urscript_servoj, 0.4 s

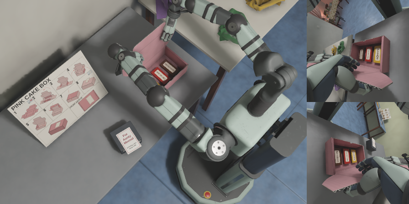R joints 112 9 30 41 1 -79 -123, 631 -123 203, 26 0 -96, -53 84 -14, 58, tips 12 4 105, 18 74 106, 3 75 105, -10 75 102. L joints 111 8 33 38 15 -80 -134, 632 127 203, 26 0 -97, 52 84 15, 59, tips 12 -3 105, 18 -75 105, 3 -75 105, -10 -76 102. Torso joints 697. Base. Camera 42 614 1585, 25 -28 -93, -71 -70 2
servoj([1.9528, 0.1533, 0.5268, 0.7087, 0.0205, -1.3703, -2.1472]) # right
rq_move(71) # right
set_thumb([0.012, 0.004, 0.105]) # right
set_index([0.018, 0.074, 0.106]) # right
set_middle([0.003, 0.075, 0.105]) # right
set_ring([-0.010, 0.075, 0.102]) # right
servoj([1.9409, 0.1349, 0.5770, 0.6664, 0.2581, -1.3897, -2.3461]) # left
rq_move(68) # left
set_thumb([0.012, -0.003, 0.105]) # left
set_index([0.018, -0.075, 0.105]) # left
set_middle([0.003, -0.075, 0.105]) # left
set_ring([-0.010, -0.076, 0.102]) # left
set_torso([0.697])
set_base([0.000, 0.000, 0.0000])

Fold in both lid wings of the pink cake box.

servoj([1.9596, 0.1552, 0.5273, 0.7232, 0.0214, -1.3625, -2.1455]) # right
rq_move(73) # right
set_thumb([0.013, 0.004, 0.105]) # right
servoj([1.9511, 0.1425, 0.5792, 0.6894, 0.2621, -1.3788, -2.3482]) # left
set_thumb([0.012, -0.003, 0.104]) # left
